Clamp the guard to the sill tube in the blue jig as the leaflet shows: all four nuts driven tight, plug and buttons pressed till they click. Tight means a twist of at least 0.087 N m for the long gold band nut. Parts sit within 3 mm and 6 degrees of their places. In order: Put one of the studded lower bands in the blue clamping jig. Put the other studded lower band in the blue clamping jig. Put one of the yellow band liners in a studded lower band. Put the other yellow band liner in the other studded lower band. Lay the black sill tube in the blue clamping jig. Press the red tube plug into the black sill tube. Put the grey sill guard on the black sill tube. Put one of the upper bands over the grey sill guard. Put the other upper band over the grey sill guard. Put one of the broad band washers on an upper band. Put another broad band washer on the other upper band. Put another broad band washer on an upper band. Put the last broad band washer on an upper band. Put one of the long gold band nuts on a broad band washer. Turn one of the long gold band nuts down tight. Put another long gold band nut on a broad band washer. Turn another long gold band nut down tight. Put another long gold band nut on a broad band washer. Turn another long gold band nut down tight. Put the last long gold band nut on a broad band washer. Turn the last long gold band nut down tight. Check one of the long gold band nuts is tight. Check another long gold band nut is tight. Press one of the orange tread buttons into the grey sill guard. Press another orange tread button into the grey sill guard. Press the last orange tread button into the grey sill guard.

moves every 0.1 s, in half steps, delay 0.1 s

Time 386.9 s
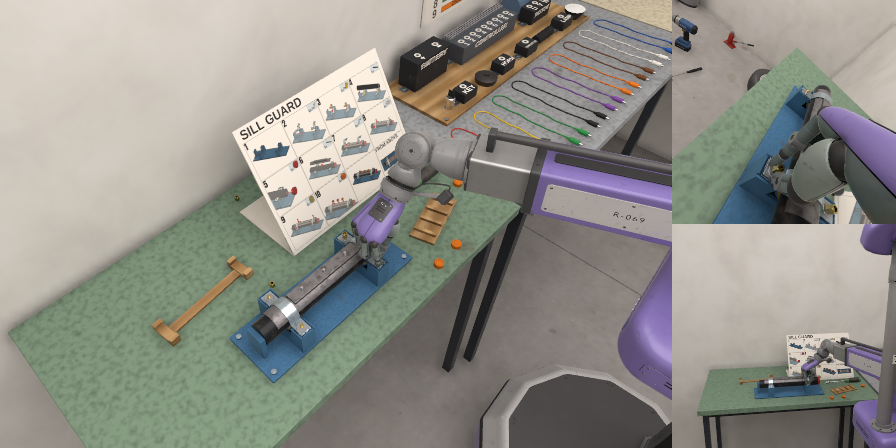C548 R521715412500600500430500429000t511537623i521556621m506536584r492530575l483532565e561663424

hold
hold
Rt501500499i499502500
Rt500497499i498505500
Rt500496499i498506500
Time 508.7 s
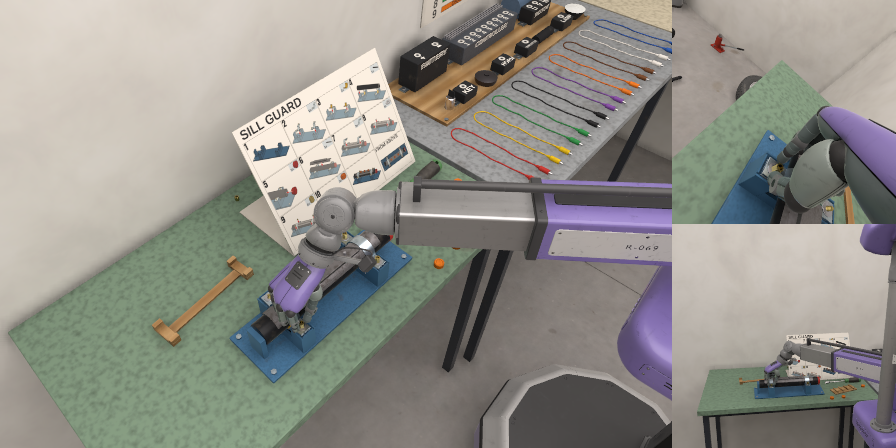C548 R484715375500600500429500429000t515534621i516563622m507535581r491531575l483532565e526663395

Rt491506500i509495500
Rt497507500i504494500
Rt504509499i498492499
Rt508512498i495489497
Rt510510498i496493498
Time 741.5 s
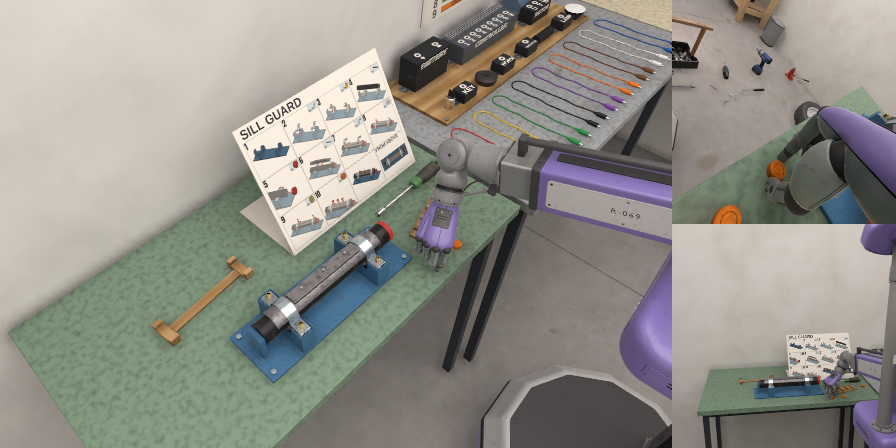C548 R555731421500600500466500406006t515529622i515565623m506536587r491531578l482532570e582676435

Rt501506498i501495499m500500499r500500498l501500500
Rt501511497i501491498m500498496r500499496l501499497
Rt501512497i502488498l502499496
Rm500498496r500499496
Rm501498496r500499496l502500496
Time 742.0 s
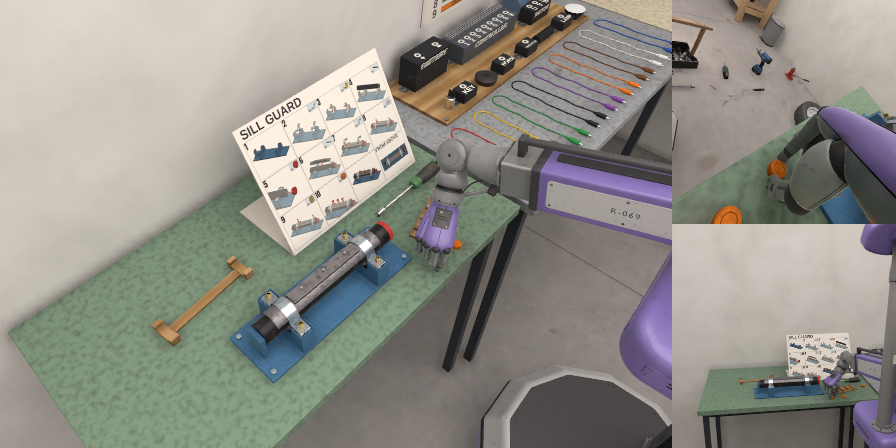C548 R555731421500600500466500406003t515531621i516563622m506535584r491530576l482531567e582676435

Rm501498496r500499496l501499496
Rm500499496r500499496l501499496
Rm500499496r500499496l501499496
R502496502m500499496r500499496
R502480502t501511496m500499496r500499496l500500497
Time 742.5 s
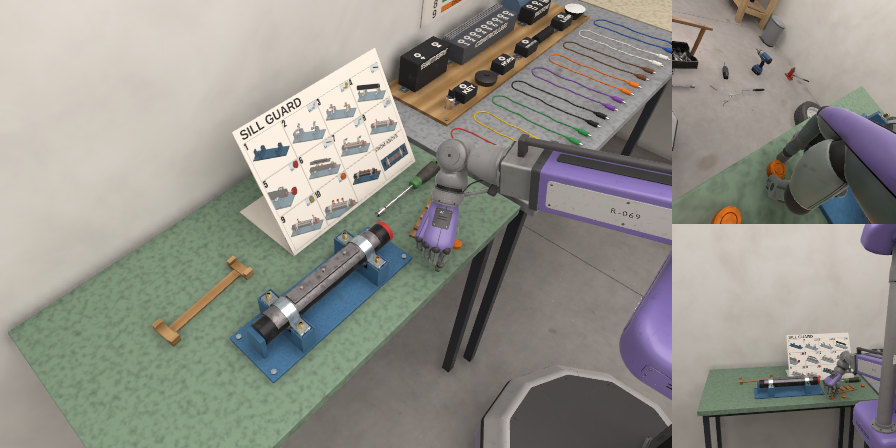C548 R555731421500600500466500406001t515531622i516562622m507533578r492529571l484530561e582676434

R498458498t501512496i501491498m500499496r500499496
R480436491500508500500
R461422482500518500500m500500497r500500497l500501499
R437426474500530500500
R421440466500538500500
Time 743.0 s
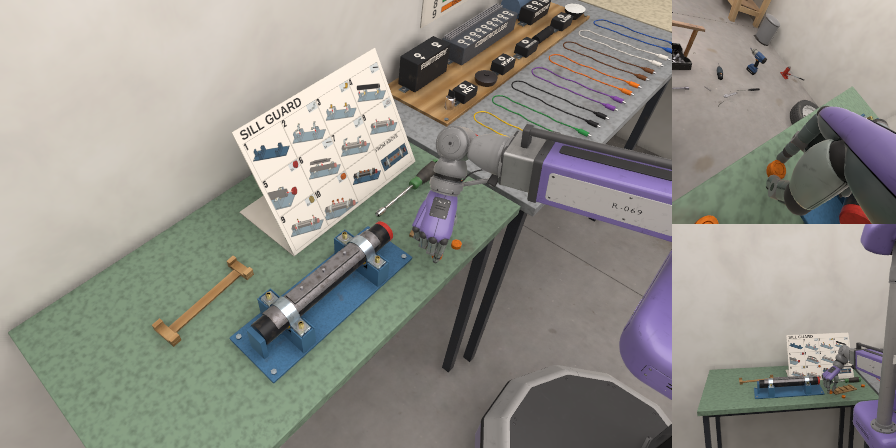C548 R552721419500600500461500408001t515531622i516562622m507531573r492528567l483530557e580667433

R411456462500542502500m500501498r500501498
R411462462498542502500
R411466464498542502500
R411470462500542502500
R411474462500542502500
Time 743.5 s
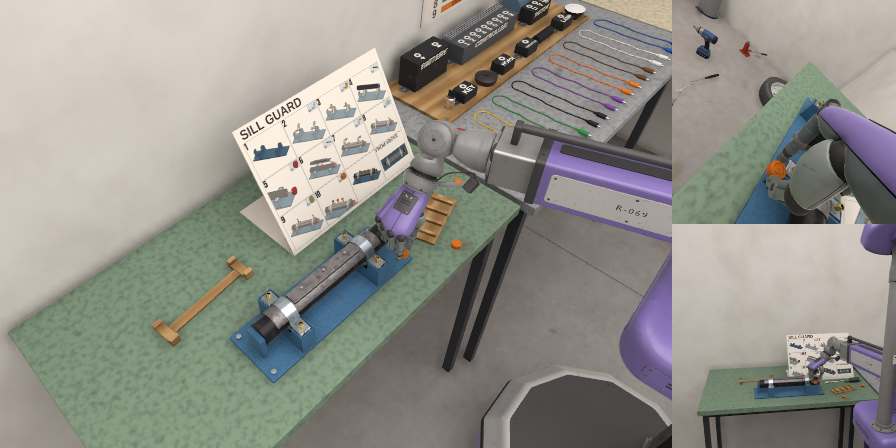C548 R531709411501600500434501425001t515531622i516562622m507533570r492529565l483531557e569658423

R411474462500544502500
R411476462498544502500
R409480462501544504500
R411482462501542504500
R411486462501542504500
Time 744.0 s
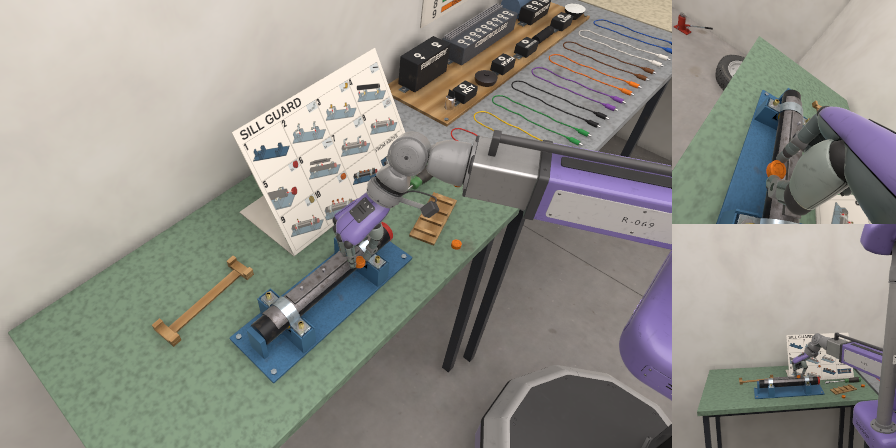C548 R509704401501600500412501453002t515531622i516562622m507533570r492529565l483531557e555654410

R411488462500542502500
R415494463500540502500
R428496469500534502500
R445500477500526502500
R469500487500516502500
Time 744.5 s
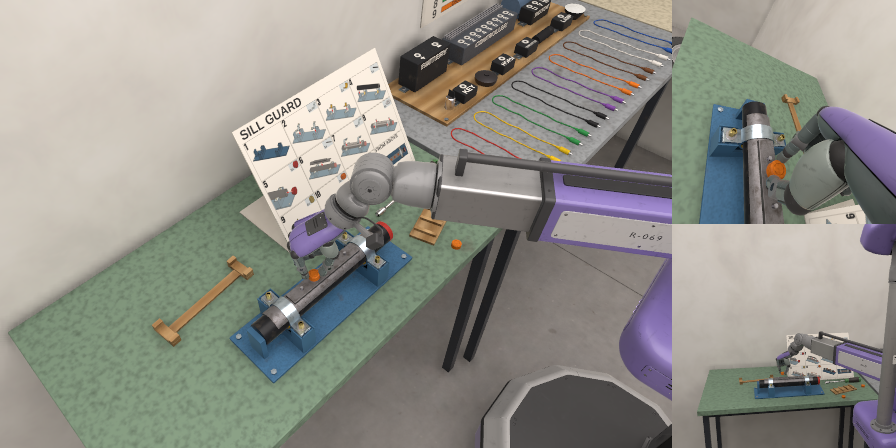C548 R488702393501600500401501484001t515531622i516562622m507533570r492529565l483531557e540652397

hold
Rt503512496r500500498
R502498502500500502500
hold
R502502502
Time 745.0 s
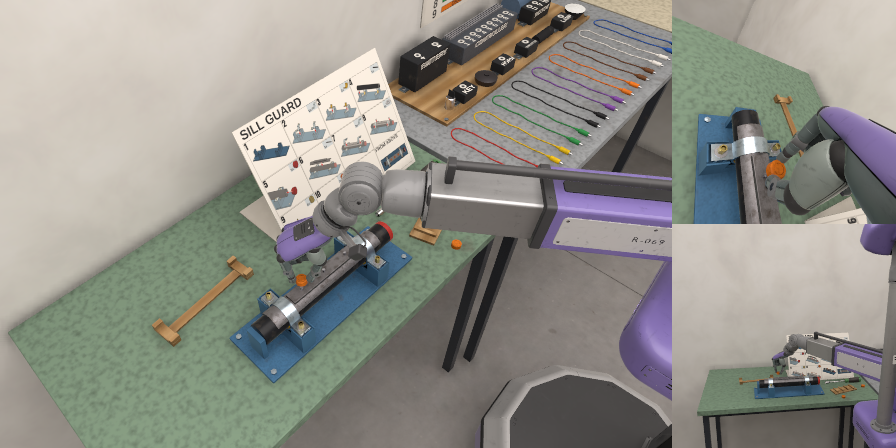C548 R484702391500600500400500491002t516531622i516562622m507533570r492529565l483531557e537652394

R504506501
R504508501500500502500t500512496
R502510502
R502510500
R502510500
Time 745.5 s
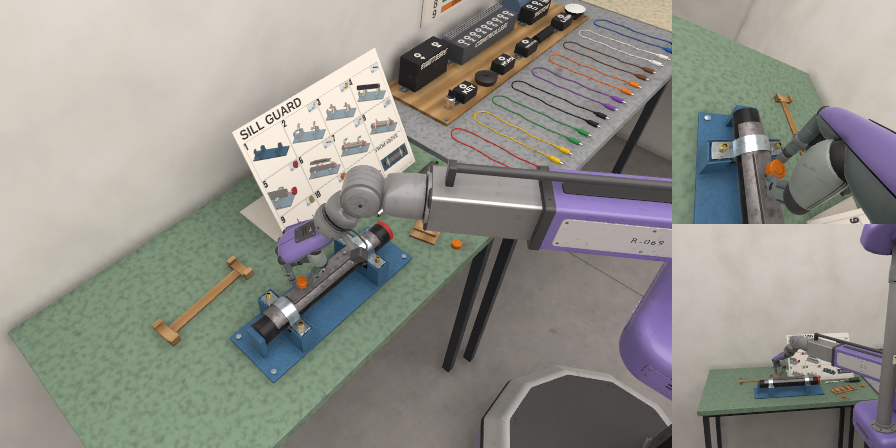C548 R484704391499600500400499491001t517531622i516562622m507533570r492529564l483531557e537654394

R502510500
R502510502
R502508502
R502506502
R502504500
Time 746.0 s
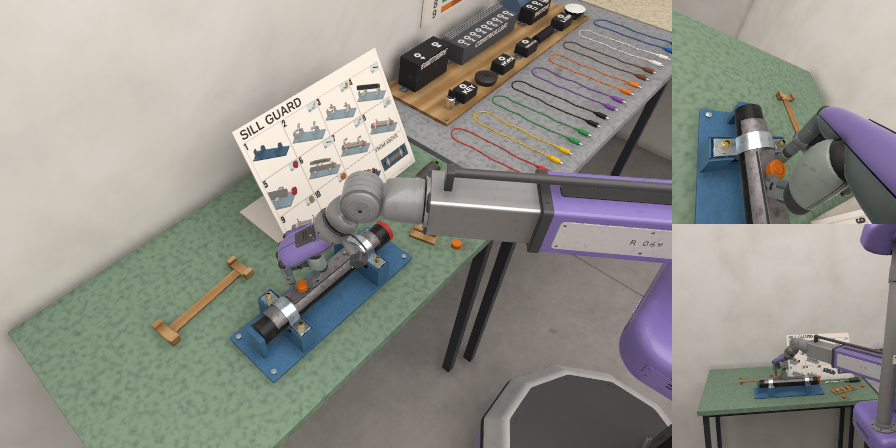C548 R484707391499600500400499491001t516531622i516562622m507533570r492529564l483531557e537656394

R502504500
hold
R502502502
hold
hold
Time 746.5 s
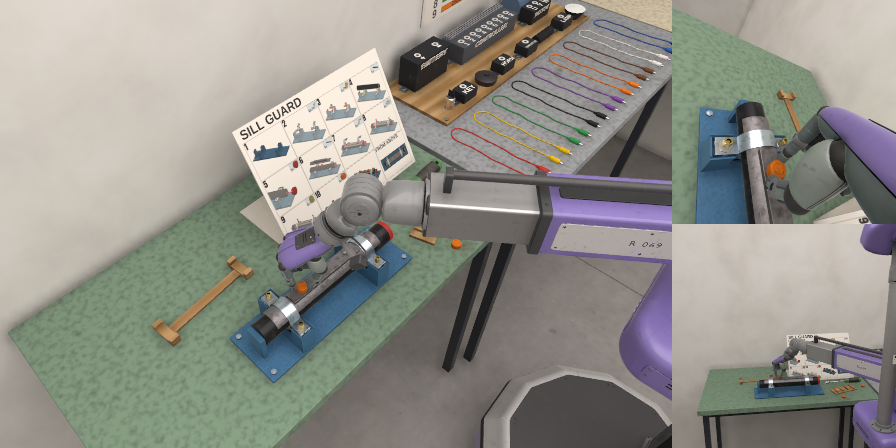C548 R484708391499600500400499491001t516531622i516562622m507533570r492529564l483531557e537657394

hold
hold
hold
R504496499
hold
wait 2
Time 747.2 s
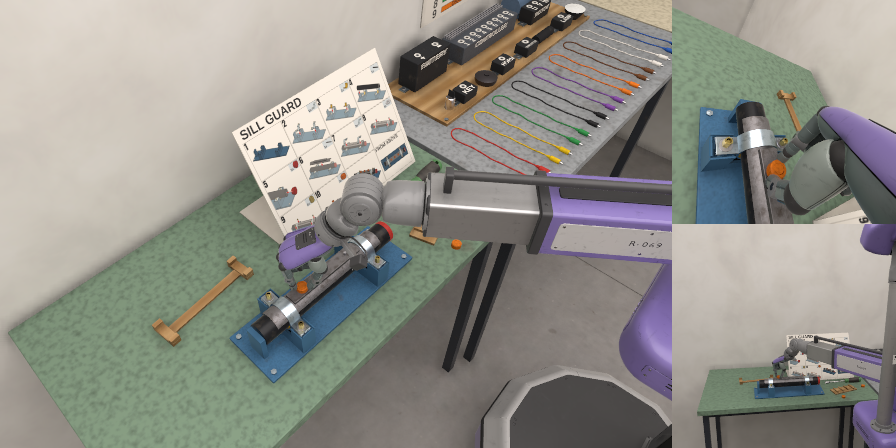C548 R484708391499600500400499491001t516531622i516562622m507533570r492529564l483531557e537658394

Rt500508498i501494499
R504496499t500502500i500499500r500500499
Rt500499500i500501500r500500501
Rr499500500
Rt501499500r500500499
R502496502t501499500i500501500r500500499
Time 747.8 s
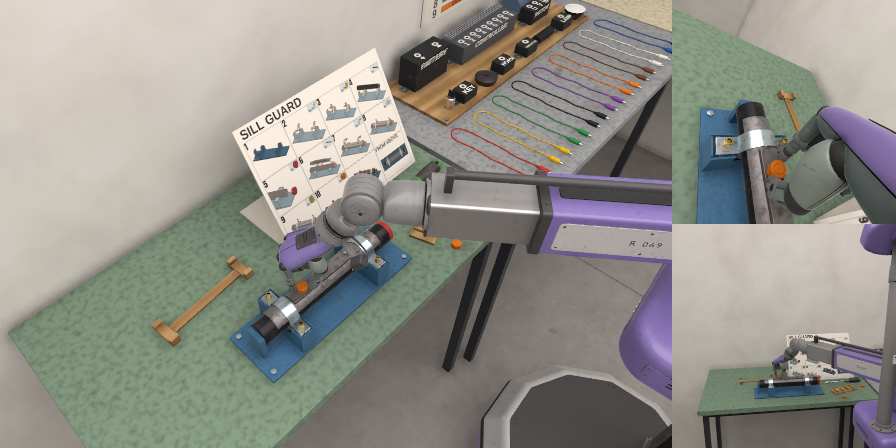C548 R484708391499600500400499491004t515530622i516564623m507533570r492528565l483531557e537657394

R502492502t500496500i499503501
R502488502t499493500i499509501m500500505r500500503l500500505
R502484500t499493500i499509500m500501506r500501506
R502482500t500496500i500506500m500502511l500501510
R496480499m500502507l500500505
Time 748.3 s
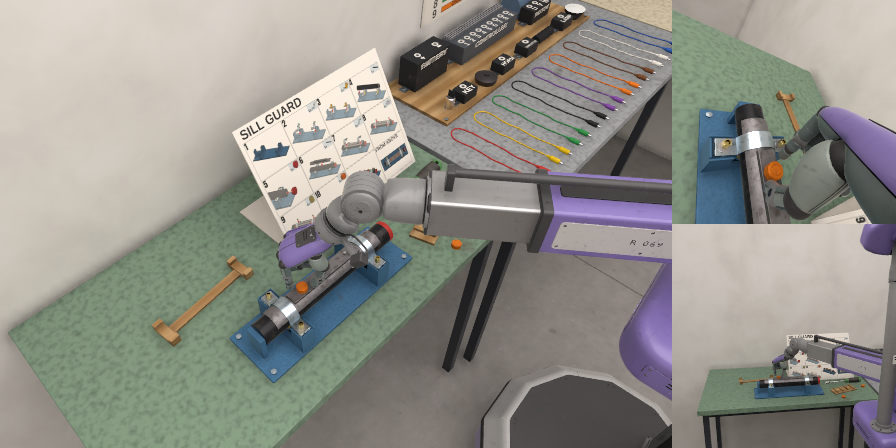C548 R484706391499600500400499491013t515524622i515572623m507533574r492529568l483531560e537656394

R488482500m500501504r499501503
R475488498m500501503r499501503l500500502
R469494499m500501503
R477496498r500501503l500501502
Rm499501503r500501503l500501502
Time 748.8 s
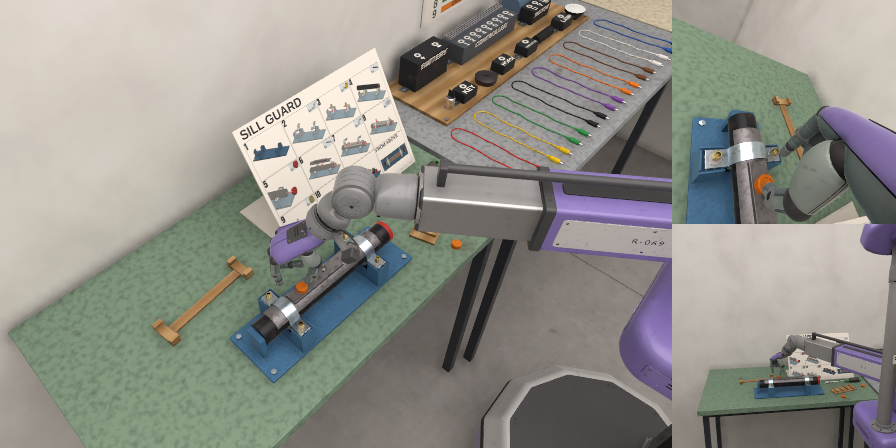C548 R479703391499600500400499491017t515522622i515574623m507535583r491530575l482531566e532653394

Rr500501503l500501502
Rm500501503l500501504
hold
R500500502
R500506502
R500510502
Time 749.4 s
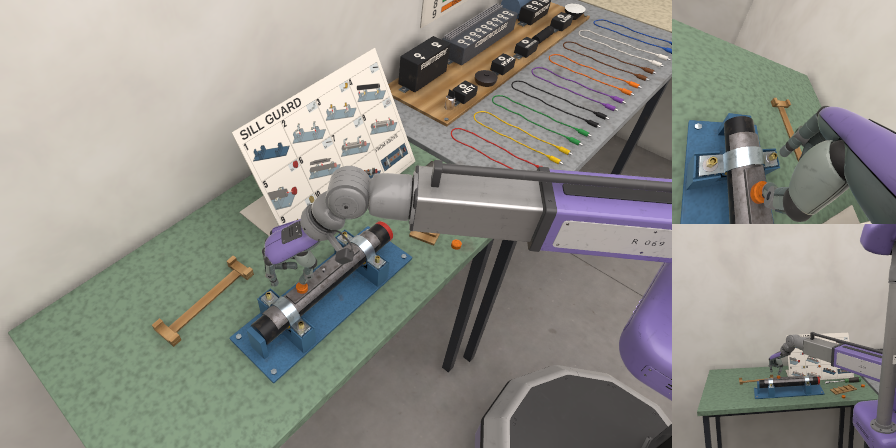C548 R479703390499600500400499491018t515522622i516574623m507536587r491532578l482532570e532653393

R500510500
R500508500
R502508500
R504508501
R502510502t499500500
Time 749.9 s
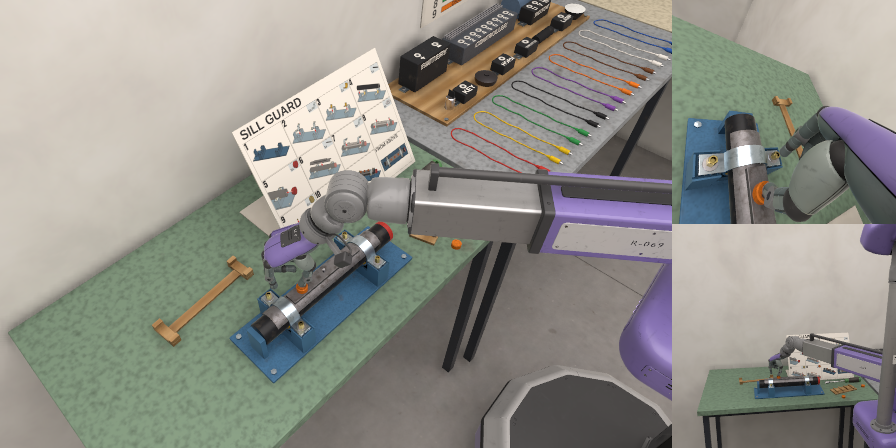C548 R478706391499600500400499491018t516522622i516574623m507536587r491532578l482532570e531656394

R502512502
R502514502
Rt499499501
hold
Rt499497502
hold
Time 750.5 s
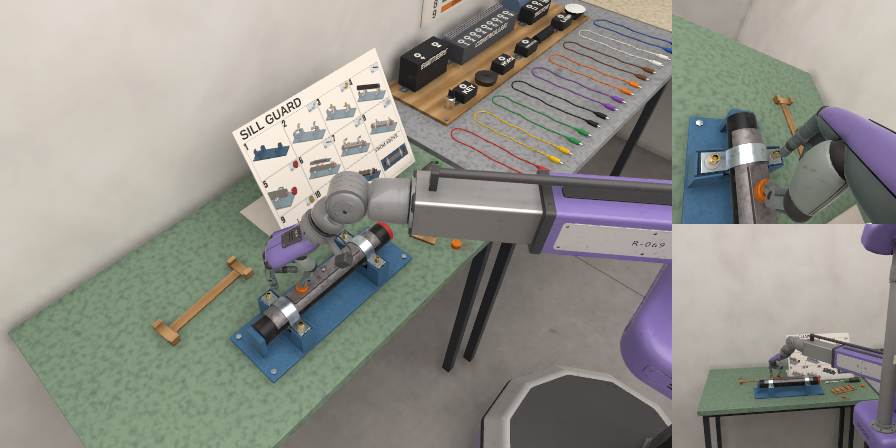C548 R478706391500600500400500491016t515524621i516574623m507536587r491532578l482532570e531656394

hold
R500506502t499496502
R500496502
R500482502
R502466502t499496501
R504464501t500500499
Rt500502499
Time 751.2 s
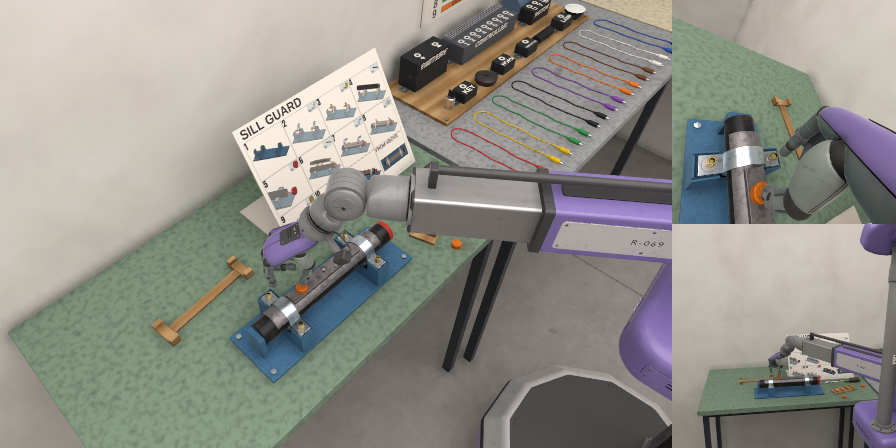C548 R478703391500600500400500491020t515520623i516574623m507536587r491532578l482532570e531653394

hold
R502498500
hold
R507496505500498500500t500502500i499499500
R530496519500490500500i500499500
R555494538502480502500t501507498i501494499m500499498r500499497l500500499
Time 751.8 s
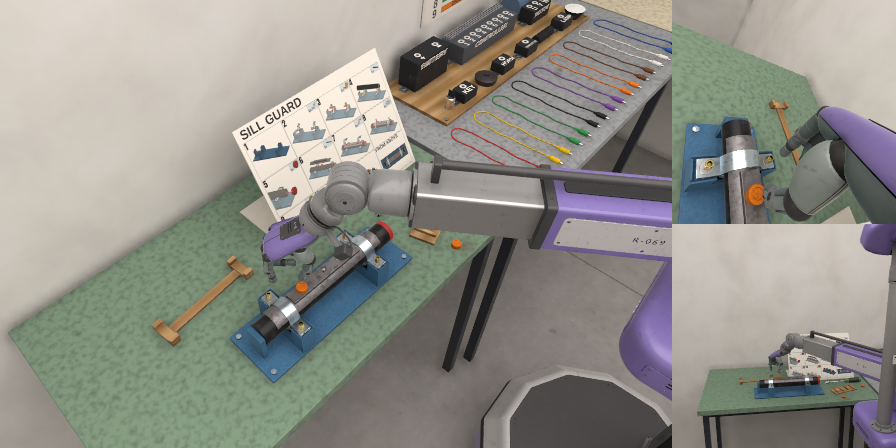C548 R478701391499600500400499491018t515522622i515573623m507536587r491532578l482532570e531651394

R580494554502472502500t500501500i500499500m499500500r500500499l500500501
R591496560504466501500t500502499i500498500l500500501
R600502564504462501500t500505499i500495500m500499498r500499498l501500499
R602506562505462503500t501511497i501489498m501498496r500499496l502499496
R603512560505462503500t500499501i500501500m500500501r500499500l500500501
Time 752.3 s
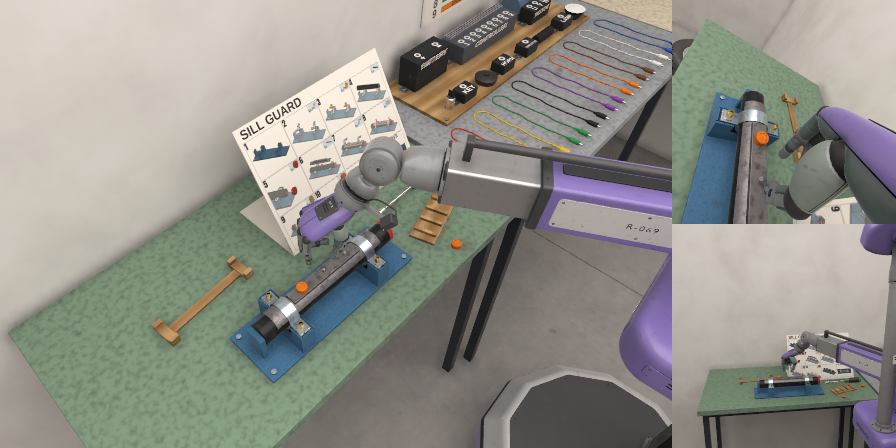C548 R496700403497600503405498468011t515527621i516569623m506536586r491532578l482532570e547651408

R605516558504460501500t499494502i499506501r500500502
R606520553504460501500t499492502l500501502
R606522551502464502500l500501501
R607522549502466500500
R607522547502466498500
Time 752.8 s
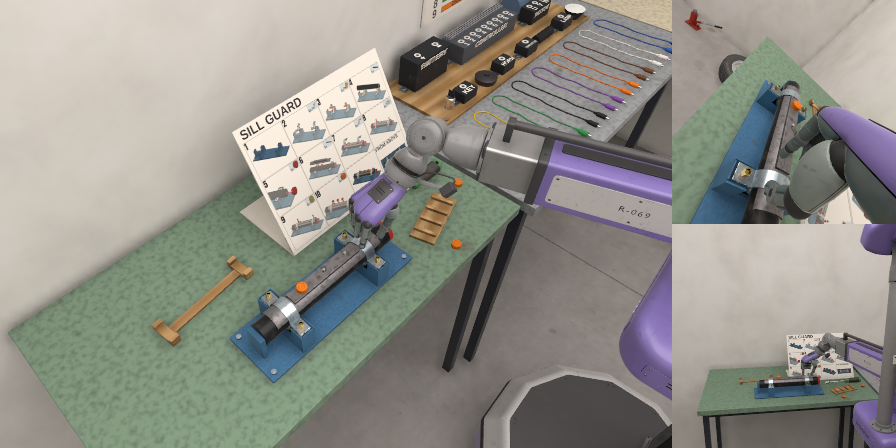C548 R520705416492600505420497440014t515525622i515571623m506536587r492531578l482532570e567655423

R609524545503464495500
R607526543501466494500
R608528543501466492500
R606530541498466490500
R600532538496466488500
